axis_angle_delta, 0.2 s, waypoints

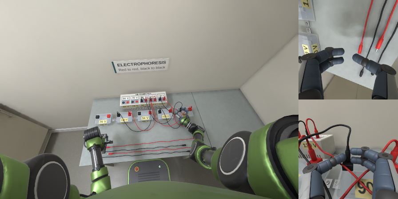R 552 -325 905, 100 9 3, 9 -99 7, 8, tips 0 -13 128, 12 13 130, -12 12 130. L 323 302 891, 32 0 -95, -95 -1 -32, 18, tips 0 18 129, 12 -17 131, -12 -17 131. Base. Camera 100 -6 1776, 55 -5 -84, -9 -100 0

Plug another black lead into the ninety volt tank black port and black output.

right position: 0.2 0.0 -0.1; rotation: 0.68 -0.74 0.03 0.2; gripper: 2.0; thumb: 0.0 -0.7 0.2; index: 0.0 0.5 0.0; middle: 0.0 0.7 0.1
left position: 0.1 0.0 0.0; gripper: 1.8; thumb: 0.0 -0.1 0.0; index: 0.0 0.0 0.0; middle: 0.0 0.0 0.0
base: 0.0 0.0 0.0
